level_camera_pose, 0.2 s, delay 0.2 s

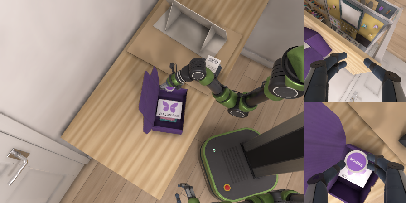R 83 1199 507, -19 97 15, 93 13 34, 48, tips 0 -31 145, 12 35 146, -12 34 146. L 126 1293 2, -43 66 62, -33 52 -79, 40, tips 0 29 146, 12 -28 146, -12 -28 146. Base. Camera 2144, 0 94 33, 100 0 0
R521800377481597515593513534048t500500500i500500500m500500500 L532823251457566562467552421040t500500500i500500500m500500500 B500500500

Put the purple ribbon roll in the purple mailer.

R521808355491599513582500558034t500513497i500483496m500492499 Li500501500
